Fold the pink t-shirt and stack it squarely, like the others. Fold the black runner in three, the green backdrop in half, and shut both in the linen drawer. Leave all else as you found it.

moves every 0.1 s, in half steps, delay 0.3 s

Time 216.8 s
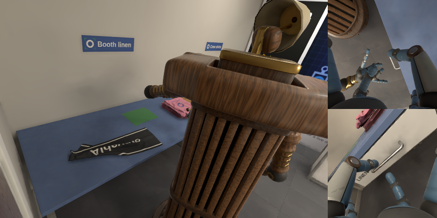C528 R642741569433518572512598487033t500474679i646500657m500526679r354500658e701680426 L595688554500600500409500542047t500533679i646500657m500467678r354500657e492626549

hold
R501500497
hold
L499500498
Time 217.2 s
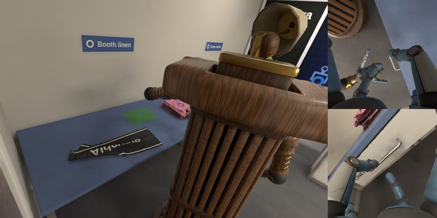C528 R642743569433518572512598487033t500474679i646500657m500526679r354500658e702684426 L596690554500600500409500542047t500533679i646500657m500467678r354500657e492629549

R498500501
R493502505
R486504509
R482506515
R478506523
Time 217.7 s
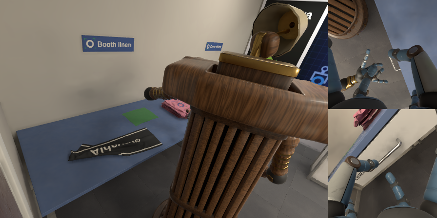C528 R641744570433518572512598487033t500474679i646500657m500526679r354500658e701684427 L595691554500600500409500542047t500533679i646500657m500467678r354500657e492629549

R475508526501502502500
R473508527
R473508527e482500538
R472508527
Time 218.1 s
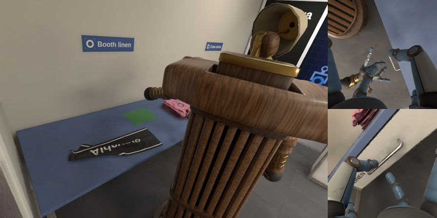C528 R637745574432518572512598487033t500474679i646500657m500526679r354500658e698685431 L595691554500600500409500542047t500533679i646500657m500467678r354500657e492629549

R472510527
R473508525
R478506523
R485504518
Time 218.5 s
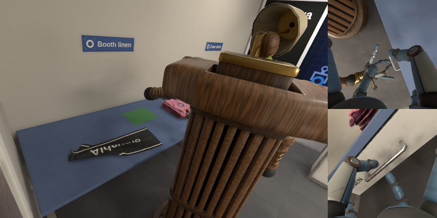C528 R631747580432517572511599487033t500474679i646500657m500526679r354500658e693685438 L595691554500600500409500542047t500533679i646500657m500467678r354500657e492629549

R490502512
R494500506
hold
hold
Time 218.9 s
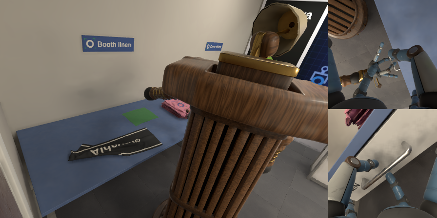C528 R626749585433517572511599487033t500474679i646500657m500526679r354500658e689685445 L595691554500600500409500542047t500533679i646500657m500467678r354500657e492629549

hold
Rt500504500m500496500
hold
Rt500504500m500495500
Rt500504500m500495500
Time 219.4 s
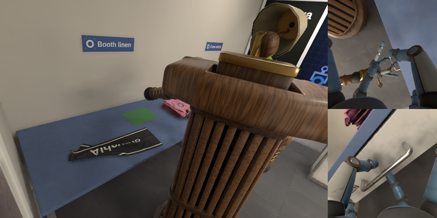C528 R626749586433517572511599487033t500474679i646500657m500526679r354500658e689685447 L595691554500600500409500542047t500533679i646500657m500467678r354500657e492629549

Rt500504500m500495500
Rt500504500m500495500
Rt500504500m500495500
Rt500504500m500495500
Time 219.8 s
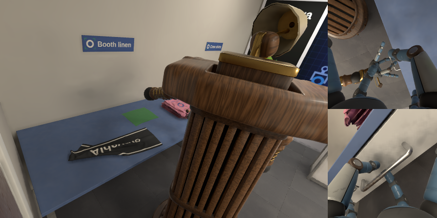C528 R626750586433517572511599487022t500479679i646500657m500520679r354500658e689685447 L595691554500600500409500542047t500533679i646500657m500467678r354500657e492629549

Rt500504500m500494500
Rt500505500m500494499
Rt500505500m500494499
Rt500505500m500494500
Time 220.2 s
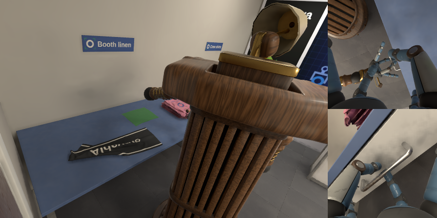C528 R626750586433517572511599487011t500484679i646500657m500515679r354500658e689685447 L595691554500600500409500542047t500533679i646500657m500467678r354500657e492629549

Rt500505500
Rt500505500
Rt500505497i499500501m500492495r501500501
Rt500507496i493500506m500489494r508500506
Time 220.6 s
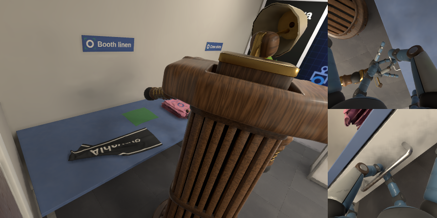C528 R626750586433517572511599487000t500490679i646500657m500509679r354500658e689685447 L595691554500600500409500542047t500533679i646500657m500467678r354500657e492629549

Rt500504497i492500506m500492497r509500507
Rt500504498i492500506
Ri494500505m500494497r508500506
Rt500504498m500495496
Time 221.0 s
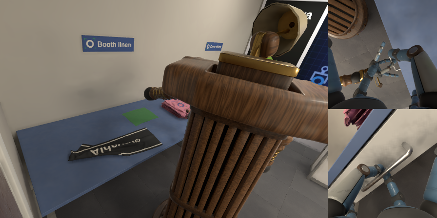C528 R626750586433517572511599487000t500492679i642500660m500507679r359500662e689685447 L595691554500600500409500542047t500533679i646500657m500467678r354500657e492629549

Ri496500503
Ri495500503
Rt500503498m500495497
Rm500495497
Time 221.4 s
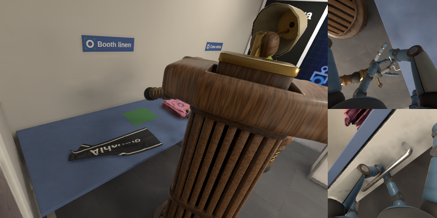C528 R626750586433517572511599487000t500491679i636500666m500507679r367500668e689685447 L595691554500600500409500542047t500533679i646500657m500467678r354500657e492629549

hold
hold
Rm500496497
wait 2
Rt500502498
R504498492
R509498488
R515498482m500495499
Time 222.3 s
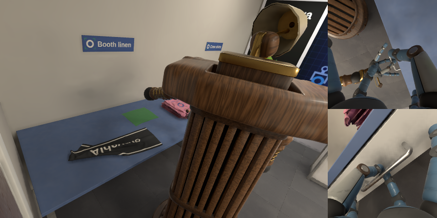C528 R626750586433517572511599487000t500491679i631500668m500508679r369500669e689685447 L595691554500600500409500542047t500533679i646500657m500467678r354500657e492629549

R522498477t500515491i501500499m500479488r499500499
R526498472t500528481i499500501m500463473r502500501
R529498468t500534474i495500504m500456461r505500503e514502474
R529498468t500532476i493500504m500458463r508500505e516502473
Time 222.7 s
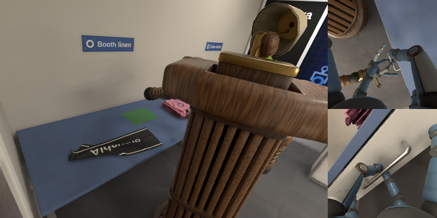C528 R627750584433517572511599487000t500488679i631500668m500506679r369500669e689685444 L595691554500600500409500542047t500533679i646500657m500467678r354500657e492629549

R529498468i492500505r508500505e511502473
R529498468i492500504r508500504e511502473
R529498468i492500504e512500474
R529498468t500531477m500458463r504500502e515498476
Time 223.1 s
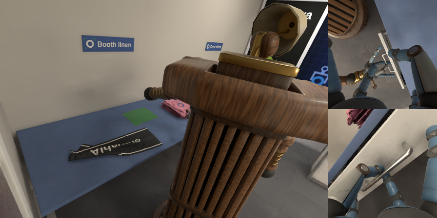C528 R633749578433517572511599487000t500493678i626500672m500502677r374500672e691686438 L595691554500600500409500542047t500533679i646500657m500467678r354500657e492629549

R529498468i496500502r504500502
R529498468
R529498468i498500501m500458462r503500501
R530498466
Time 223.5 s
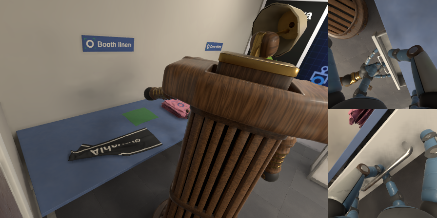C528 R639749572433517573511598487000t500493678i618500676m500502678r381500675e694686431 L595691554500600500409500542047t500533679i646500657m500467678r354500657e492629549

R530498466
R529500468
R529498468
R529498468
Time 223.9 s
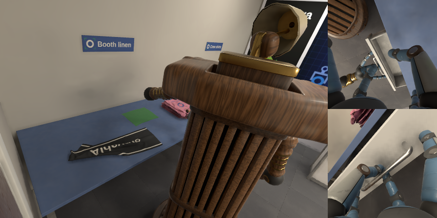C528 R644749566433517573511598487000t500493678i616500677m500503678r384500677e697686425 L595691554500600500409500542047t500533679i646500657m500467678r354500657e492629549

R529498468
R529498468
R528498466
R528498466
